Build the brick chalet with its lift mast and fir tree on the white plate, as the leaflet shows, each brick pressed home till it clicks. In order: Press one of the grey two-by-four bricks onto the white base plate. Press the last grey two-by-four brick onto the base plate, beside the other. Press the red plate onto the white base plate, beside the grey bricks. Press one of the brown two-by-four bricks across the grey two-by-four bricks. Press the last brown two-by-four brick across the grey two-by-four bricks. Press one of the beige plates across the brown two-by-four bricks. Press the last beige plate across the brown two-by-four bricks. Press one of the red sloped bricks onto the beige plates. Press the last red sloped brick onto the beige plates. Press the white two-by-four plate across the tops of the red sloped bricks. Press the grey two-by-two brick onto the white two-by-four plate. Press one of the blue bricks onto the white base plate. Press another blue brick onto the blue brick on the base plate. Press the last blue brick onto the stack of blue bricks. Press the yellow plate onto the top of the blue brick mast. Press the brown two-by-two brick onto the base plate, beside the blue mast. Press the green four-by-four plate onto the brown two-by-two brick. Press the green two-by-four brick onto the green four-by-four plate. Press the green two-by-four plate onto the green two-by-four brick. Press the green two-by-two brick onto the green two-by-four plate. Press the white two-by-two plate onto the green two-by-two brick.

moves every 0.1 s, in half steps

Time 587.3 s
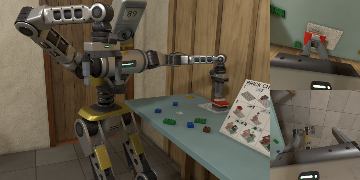C513 R475540450500600500426500433110e408492477 L634594633500600500460500592025e567545660

hold
hold
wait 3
L502508499
L502516499503502501500
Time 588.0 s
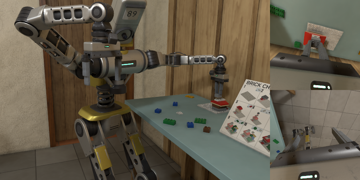C513 R475540450500600500426500433110e408492477 L634595633500600499460501592025e567545660

L500516500
L500510500500500500500
L500506500
L500508500
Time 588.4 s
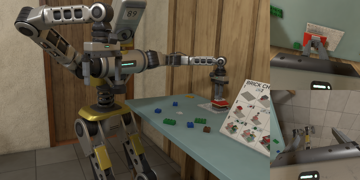C513 R475540450500600500426500433110e408492477 L634598633500600500460500592025e567545660

L500518500
L500526500
L500528500
L500530500
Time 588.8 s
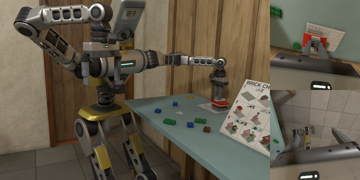C513 R474540450500600500426500433110e408492477 L634600633501600500460500592025e567544660

hold
hold
hold
L500514500
L500502500499500503510
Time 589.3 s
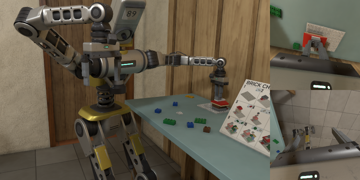C513 R474541450500600500426500433110e408492477 L634600633500600501460500592025e567545660

L500498500499500503507
hold
L500498500500500500500
L499496498
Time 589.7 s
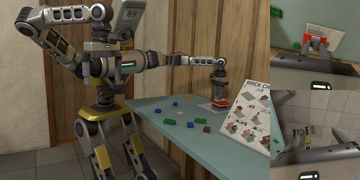C513 R475540450500600500426500433110e408492477 L634599633499600500460499592032e567544660

L498482494500502500500e496506501
L491468488500506500500e496506501
L474470458500516500500e498504501
L458480426500528500497e498502501
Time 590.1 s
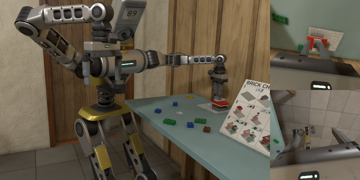C513 R475540451500600500426500433110e408492477 L630594626500600500469500595031e567545660

L448486412500534500500
L447488409500536500500
L447490409500536500500
L447492409499534503500
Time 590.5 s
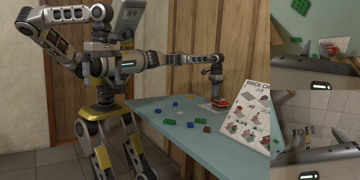C513 R475540450500600500426500433110e408492477 L618591606501600501496499600029e569544659

L448492411499534503500
L448490412498534501500
L454490423498530501500
L463494439499524503500
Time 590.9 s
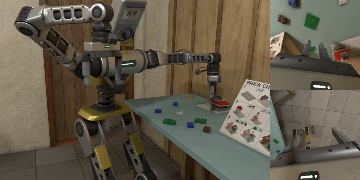C513 R475540450500600500426500433110e408492477 L608589588500600501520499598029e575540653

L476496458500516500500
L487498475500510500500
L494498489
hold
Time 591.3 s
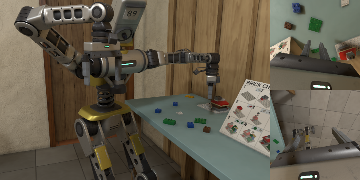C513 R475540450500600500426500433110e408492477 L605588583500600501526499596029e578539650

L500500500
hold
B499500501
B494500506
B484500516
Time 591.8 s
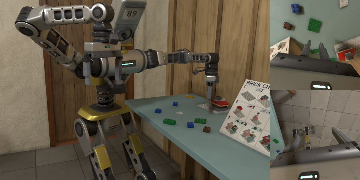C513 R475541451500600500426500432110e408492477 L603589586500600501525499597029e577539651

B472499528
R500498504 B461499539
B452498548
L499500503 B445497554
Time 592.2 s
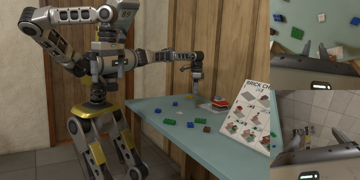C513 R478540466500600500436500423110e408492482 L588589616499600501512499599029e556539674

B440497559
R500500500 L499498503 B437497563
B436496564
L500500500 B438496562
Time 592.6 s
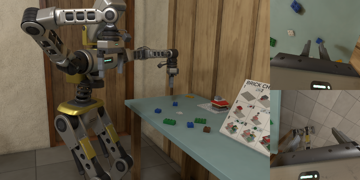C513 R478540488500600500452500412110e406491490 L556589657500600500493500600029e515539707

B442496558
B448497553
B455498545
B465499536
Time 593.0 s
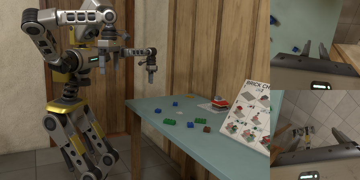C513 R474540505500600500466500406110e403491497 L526588684500600500478500597029e474539728

R499500498 L501500497 B475499525
B487500514
R500502496 L503500497 B496500508
B501500517
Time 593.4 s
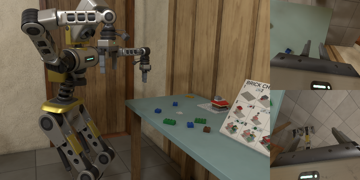C513 R474540509500600500470500404110e402492498 L518588690500600500473500596029e461539734

R502500499 B501500534
L499502503 B500500548
R501500504 B499500551
L498500501 B499500545
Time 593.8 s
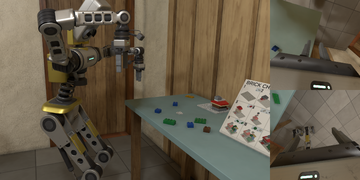C513 R489540520500600500484500401110e418492498 L506589705499600500460500592029e446539739

R500500500 B500500531
B501500513
R499500498 L503500497 B509500501
B522500498
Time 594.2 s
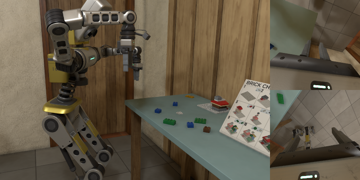C513 R494540522501600500488500401110e426492499 L505588708500600500456500590029e440539741

B536500499
B547500499
B554500499
B558500500
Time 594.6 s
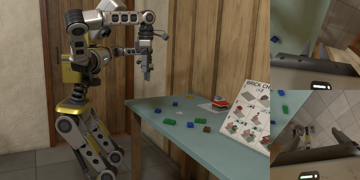C513 R515540519500600500488500401110e444492496 L527589705500600500457500590029e460539738

B557500500
R500500500 B553500499
B544500499
L498498501 B533500500
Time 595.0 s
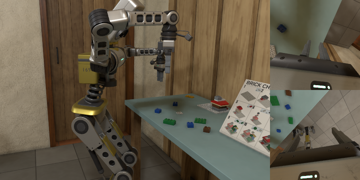C513 R538540516500600500487500401110e468492493 L549589702499600500457499590029e484539735

B520500500
hold
hold
L505508485500508500500 B500500500
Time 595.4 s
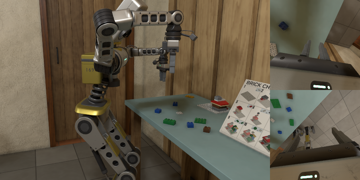C513 R540540516500600500487500401110e473492493 L552588701500600500457500590029e489539735

L517520466500516500500
L530536442500528500500
L534544425499536498500
L538548418499540498500
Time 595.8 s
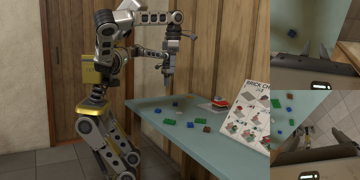C513 R541540516500600500487500401110e473492493 L559597687500600500479500598029e500537732

L542550416500542500500
L542550416500542500500
L539548420499540498500e583498452
L534542430497534499500
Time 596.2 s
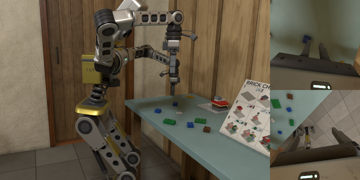C513 R541540516500600500487500401110e473492493 L568608669500600501510499599029e520536723

L530532442497528499500
L520522461499518498500
L511512477499510498500
L505506490500506500500
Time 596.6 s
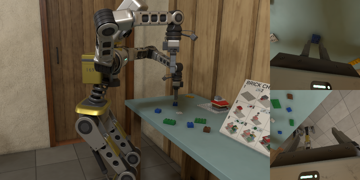C513 R541540516500600500487500401110e473492493 L572612662500600500523500597029e529537716

L501502497500502500500
hold
hold
hold
L499508503
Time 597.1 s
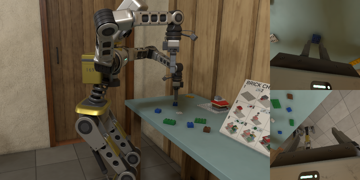C513 R541540516500600500487500401110e473492493 L572612662500600500523500597029e529537716

L498518505
L496526508
L498526505
L499520503
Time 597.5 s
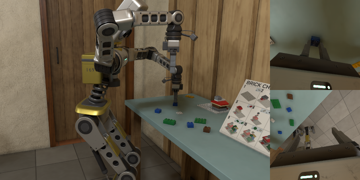C513 R541540516500600500487500401110e473492492 L571617663500600500523500597029e529539716

L500512500500500500471
L499506498
hold
hold
L500500500
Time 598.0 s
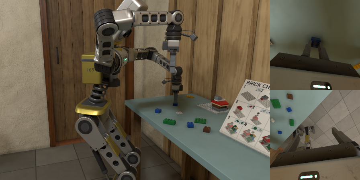C513 R541540516500600500487500401110e473492492 L571619663500600500523500597025e529539716

L502486499
L510472498500506500500
L541470491500524500500
L572476482500542500500
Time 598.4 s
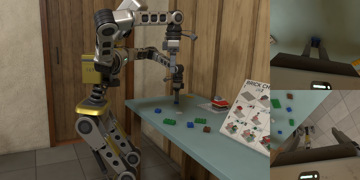C513 R541540516500600500487500401110e473492492 L575614662500600500531500595025e531538715

L588480478500550500500e548490446
L590484479500552500500
L592486479499552498500
L592488479499552498500
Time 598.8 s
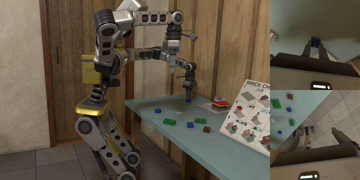C513 R541540516500600500487500401110e473492493 L595610657500600500565500576025e541537702

L590486479502552499500
L589488480502550499500
L575498483499542498500
L555510488499532498500
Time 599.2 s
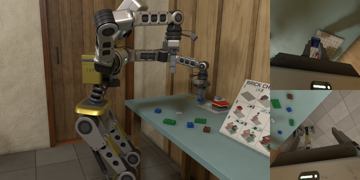C513 R541540516500600500487500401110e473492493 L614608653499600500588501548025e550540683

L530516495501518497500
L510518498
L503514501
L501512502500500500500
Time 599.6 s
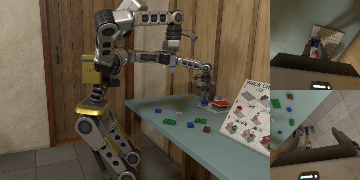C513 R541540516500600500487500401110e473492493 L618611652500600500591500541025e551543677

hold
hold
hold
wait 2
L496508500
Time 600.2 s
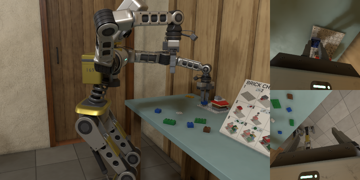C513 R541540516500600500487500401110e473492493 L618612652500600500591500541025e552544677

L494516500
L494516502
L498510501
L500508500
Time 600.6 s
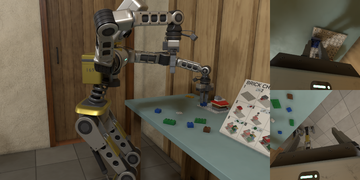C513 R541540516500600500487500401110e473492493 L617615652500600500591500541025e551545678

L500510500
L500518500
L500526500
L500530500
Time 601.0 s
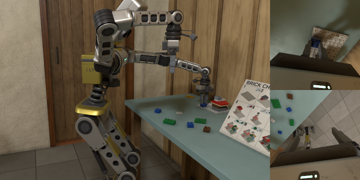C513 R541540516500600500487500401110e473492493 L617617652500600500591500541025e551546677

L500530500
hold
hold
hold
L500514500
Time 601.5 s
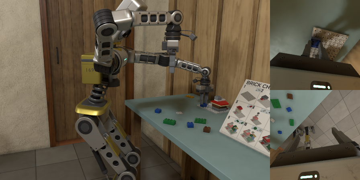C513 R540540516500600500487500401110e473492493 L617617652500600500591500541025e551546677

L500502500501500502510
L500498500501500502507
L499496498
L499480498
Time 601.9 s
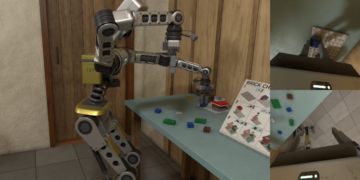C513 R541540516500600500487500401110e473492493 L617617652500600500591500541032e551546677

L495466498500502500500
L466466489500514500500
L437474479500524500500
L417486471500530500497
